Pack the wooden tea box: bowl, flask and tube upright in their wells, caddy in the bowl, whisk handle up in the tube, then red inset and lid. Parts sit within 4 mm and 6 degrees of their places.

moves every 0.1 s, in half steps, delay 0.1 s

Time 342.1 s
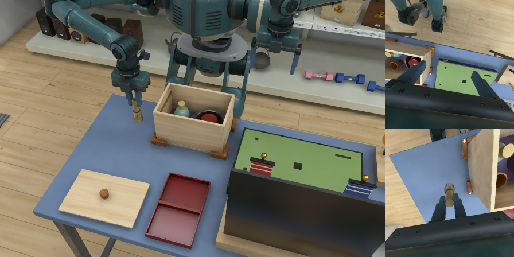C547 R452691462500600499595500470018e395629511 L559663464500600499595500469110e627612496

R525404490
R537410487
R555420484
R571436479e559462462
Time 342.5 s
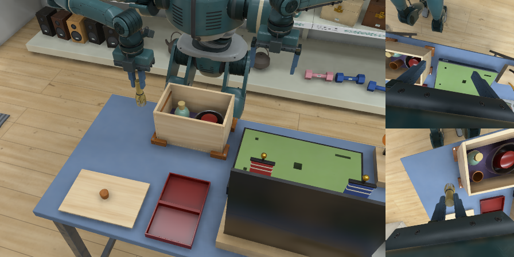C547 R458672460500600500596500470018e399622509 L559663464500600499595500469110e627612496

R582462474e571466457
R590490470
R580524474
R561556482
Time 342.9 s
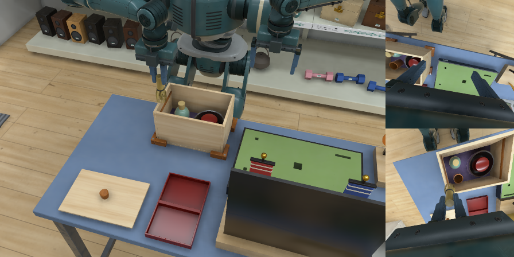C547 R479668454500600500596500471018e417616496 L559663464500600499595500469110e627612496

R535570488
R518568493
R506554498
R502536500
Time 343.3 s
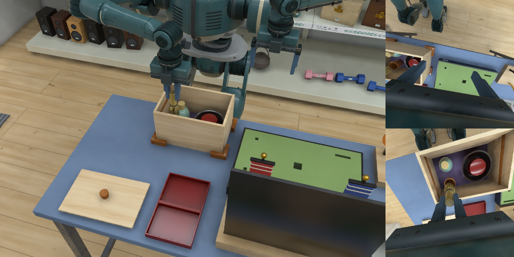C547 R484682452500600500596500470018e421623492 L559663464500600499595500469110e627612496

R500520502
hold
hold
hold
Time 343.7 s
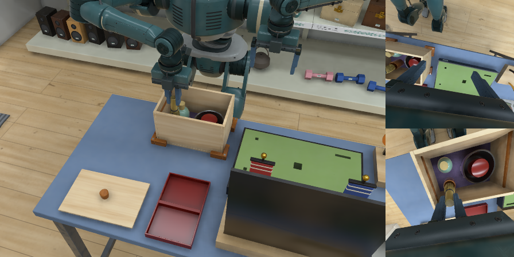C547 R484684452500600500596500470018e420625492 L559663464500600499595500469110e627612496

hold
R500506500
R500512500
R500516500
R500520500
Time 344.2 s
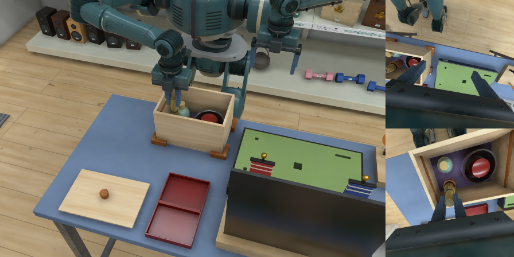C547 R484687452500600500596500470018e420626492 L559663464500600499595500469110e627612496

R500530500
R500542500
R500554500e502522494
R500560500e504522494
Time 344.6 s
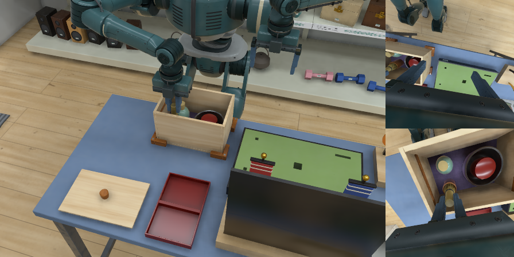C547 R484696452500600500595500470018e421630490 L559663464500600499595500469110e627612496

R500548500
R500532502
R500514500
hold
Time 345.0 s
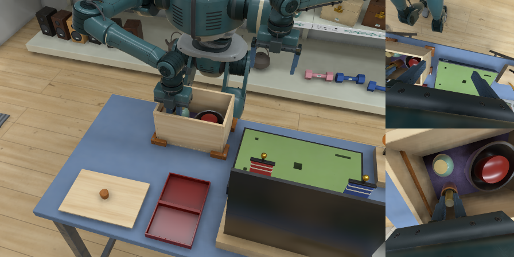C547 R484703452500600500595500470018e421633490 L559663464500600500595500469110e627613496

R500500500
hold
R500500500498500500517
hold
R500500500500500500500
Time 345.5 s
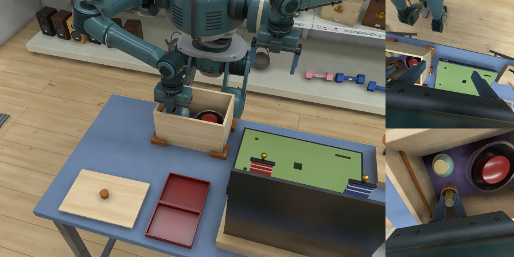C547 R484703452500600499595500470018e421633490 L559663464500600499595500469110e627612496

hold
hold
hold
hold
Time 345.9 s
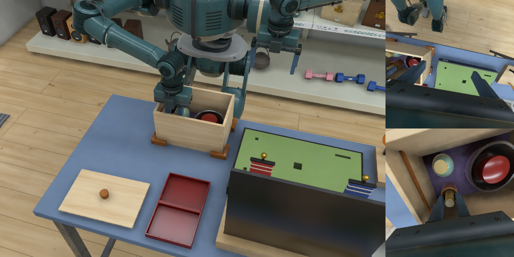C547 R484703452500600499595500470032e421633490 L559663464500600499595500469110e627612496

hold
R500498500
R500484500
R498466498502500500500
R494442496
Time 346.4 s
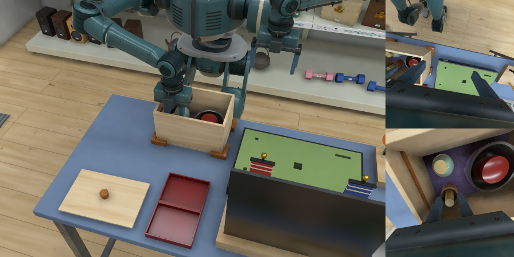C547 R484701452500600500595500470035e421631490 L559663464500600499595500469110e627612496

R485426491
R467424480
R446434468
R431458457
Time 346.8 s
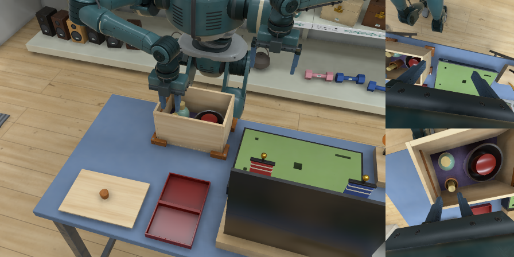C547 R479685448500600500596500470035e417625493 L559663464500600499595500469110e627612496

R420486451
R416508450
R418526452
R425546457
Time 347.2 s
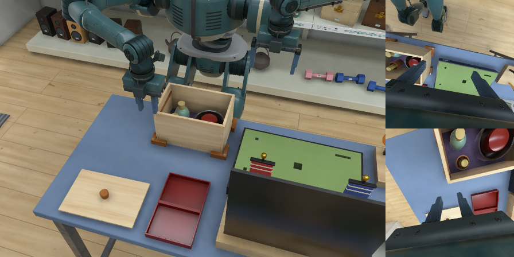C547 R461683438501600500596499470035e412628496 L559663464500600499595500469110e627613496

R437562462
R456570473e494532498
R477566486e500524496
R490552495e500524496
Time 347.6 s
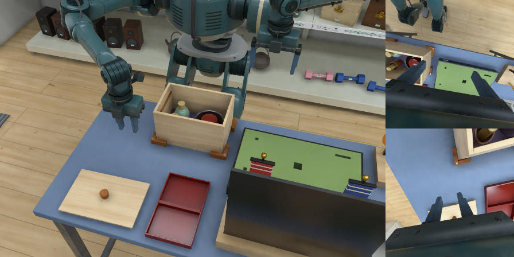C547 R449697431501600501595499470035e411635495 L559663464500600499595500469110e627612496

R496534498e498516500
R500516498
hold
R500500500
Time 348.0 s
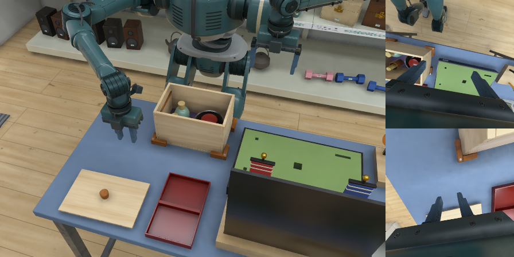C547 R448703430501600500595499470035e411637495 L559663464500600500595500469110e627613496

hold
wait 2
B501501504
B503504516
B507508532
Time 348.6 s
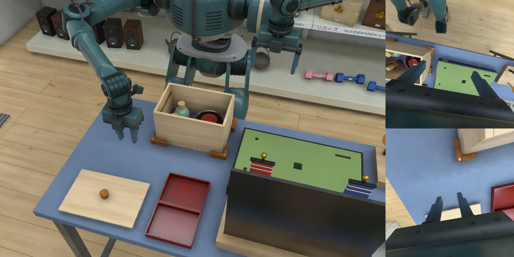C547 R451703429501600500596499472035e412637492 L561663465500600499596500471110e629612497

B511513548
B513516558
B514517564
B514517565
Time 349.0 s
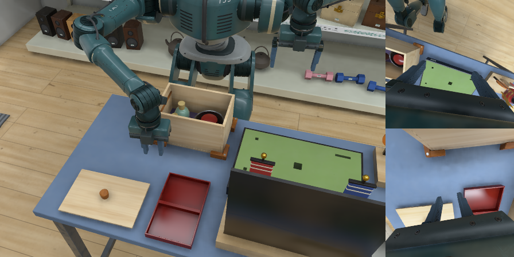C547 R478703413501600501599499489035e429637469 L580663467500600499599500488110e642613511

B513516560
B511514551
B509510538
B505506523
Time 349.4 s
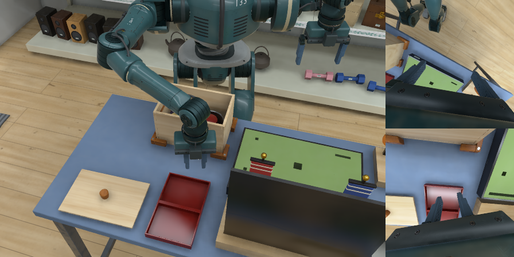C547 R506703403500600501600500505035e448637450 L598663473500600499600500504110e651613526

hold
hold
hold
hold
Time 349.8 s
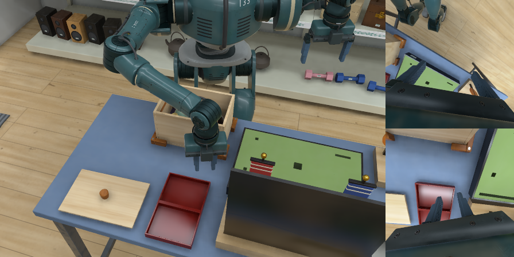C547 R508703402500600501600499506035e450637449 L599663474500600499600500505110e652613527

hold
hold
hold
R498500496500508500504
R496502494500516500500
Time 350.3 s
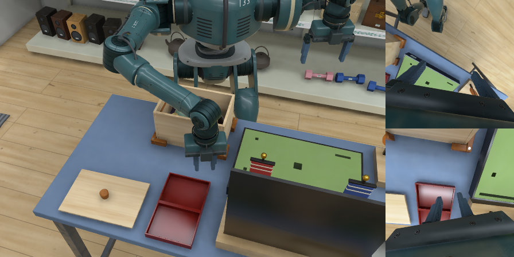C547 R507703402501600500600499504036e450637449 L599663474500600500600500505110e652612527

R491504491500524500500
R489504487500532500500
R487502485500538500500
R487502487500538500500
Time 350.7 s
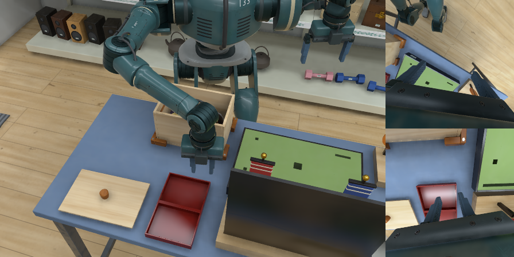C547 R505704399501600501598499481039e450638449 L599663473500600500600500505110e652612527

R487504485500536500500
R487504485500536500500
R489504485500538500500
R489504487500538500500
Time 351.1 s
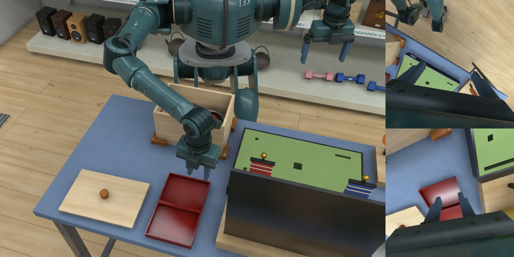C547 R502705396501600501588500453039e450639449 L599663473500600500600500505110e652612527

R489504487500536500500
R487502485498536500500
R487502485498536500500
R487504485500536500500
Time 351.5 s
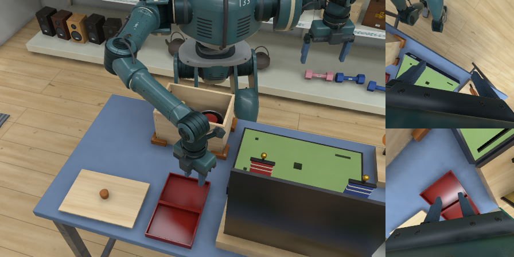C547 R500705393501600500572500430039e450639449 L599663473500600500600500505110e652612527

R489504485500538500500
R489502487500538500500
R487502487500536500500
R487504485500536500500
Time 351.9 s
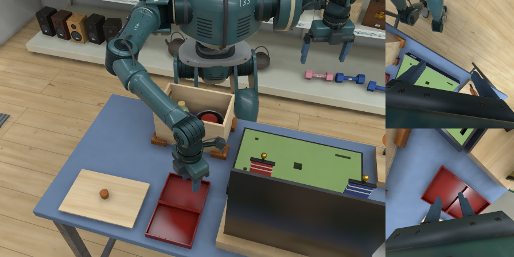C547 R497706390501600501549500413039e451640448 L599663474500600499600500505110e652612527

R489504485500536500500
R489504485500536500500
R487504487498536500500
R487504487498538500500
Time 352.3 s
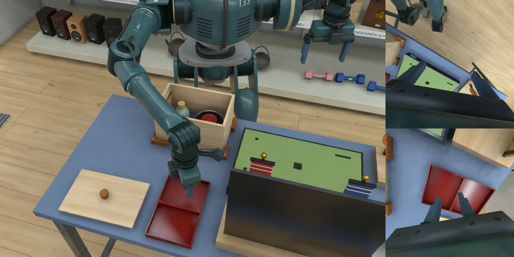C547 R495707387501600501526500403039e452641448 L599663473500600500600500505110e652612527

R487504485500538500500
R487504485500536500500
R487504485500536500500
R489506485500536500500
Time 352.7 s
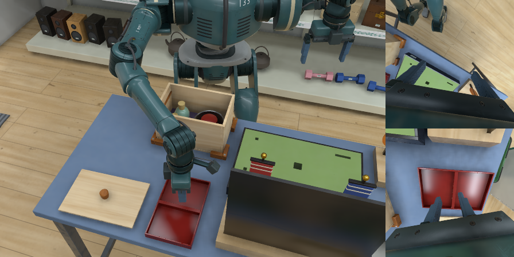C547 R491708383501600500493500400039e454642448 L599663474500600500600500505110e652612527

R491510487500532500500
R491514489500528500500
R493522492500518500500
R496526498498508500500
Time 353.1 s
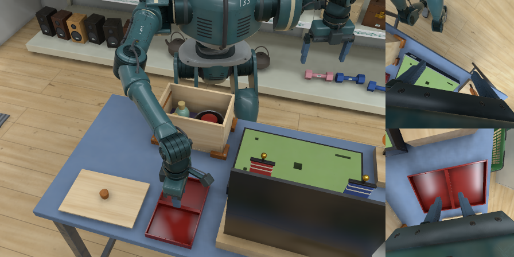C547 R489711381501600501474501404039e456644447 L599663474500600500600500505110e652612527

R498516498498504500500
R500504500
hold
hold
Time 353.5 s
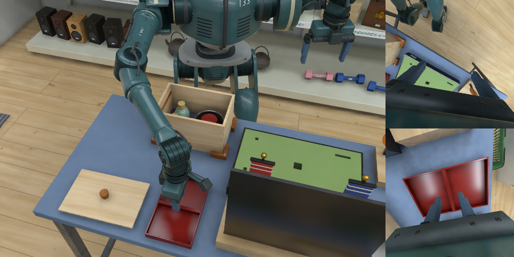C547 R489714381501600500471500404039e456646447 L599663473500600500600500505110e652612527

R500514500
R502530500
R502540500502500500500
R500538500
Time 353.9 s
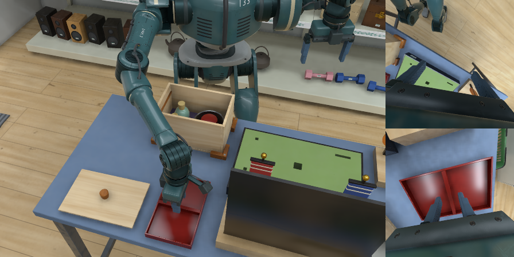C547 R490719381501600501471501404039e458649447 L599663473500600500600500505110e652612527

R500532502
R500522500
hold
R500502500
